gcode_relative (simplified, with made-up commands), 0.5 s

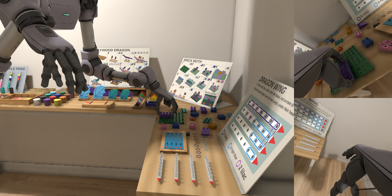R 451 -330 307, 0 0 -100, 100 0 0, 96, tips 15 -12 123, 26 105 124, 5 106 125, -16 106 122, -40 102 103. L 400 378 31, -1 -1 -100, -93 -36 1, 57, tips 15 -10 124, 24 -83 125, 5 -83 125, -12 -43 56, -28 -40 51. Base. Camera 888 -720 414, -46 85 -25, 88 48 -1

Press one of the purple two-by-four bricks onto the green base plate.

T2 G91 G1 X-1.4 Y-1.1 Z-11.2 A0.0 B-0.2 C-0.1 S42.6
T2 M100 (thumb) -1.6 0.0 0.0
T2 M100 (index) 0.9 -0.9 0.7
T2 M100 (middle) 0.0 -0.6 1.0
